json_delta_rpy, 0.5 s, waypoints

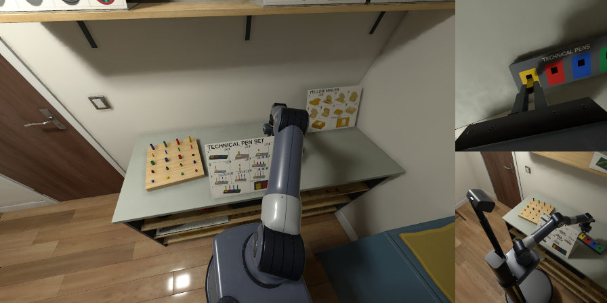R 650 -239 911, -1 0 -100, -11 -99 0, 14. Base. Head -9 49. Camera 19 140 1598, 64 -11 -76, -16 -99 0

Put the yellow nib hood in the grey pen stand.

{"arm": {"position": {"x": 2.5, "y": 3.6, "z": -9.8}, "grip": 0.00}, "base": {"forward": -0.1, "left": 0.0, "turn_left": 0.0}}
